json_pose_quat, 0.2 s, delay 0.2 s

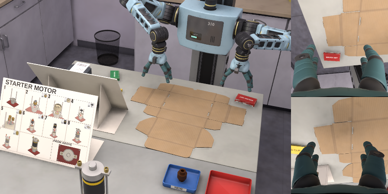R 462 -118 124, 0 0 -100, 0 100 0, 112, tips 19 -66 131, 19 66 131, -19 66 131, -19 -66 131. L 409 263 156, 0 0 -100, 0 -100 0, 112, tips 19 66 131, 19 -66 131, -19 -66 131, -19 66 131. Base. Camera 2009 495 1124, -76 -33 -56, -42 91 3
{"right": {"position": [0.462, -0.118, 0.124], "rotation": [0.001, 0.000, -1.000, 0.001], "gripper": 0.112, "thumb": [0.019, -0.066, 0.131], "index": [0.019, 0.066, 0.131], "middle": [-0.019, 0.066, 0.131], "ring": [-0.019, -0.066, 0.131]}, "left": {"position": [0.409, 0.263, 0.156], "rotation": [0.001, 1.000, 0.000, -0.001], "gripper": 0.112, "thumb": [0.019, 0.066, 0.131], "index": [0.019, -0.066, 0.131], "middle": [-0.019, -0.066, 0.131], "ring": [-0.019, 0.066, 0.131]}, "base": [0.000, 0.000, 0.000]}

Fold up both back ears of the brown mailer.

{"right": {"position": [0.461, -0.118, 0.083], "rotation": [0.000, 0.000, -1.000, 0.000]}, "left": {"position": [0.409, 0.263, 0.116], "rotation": [0.000, 1.000, 0.000, 0.000]}}
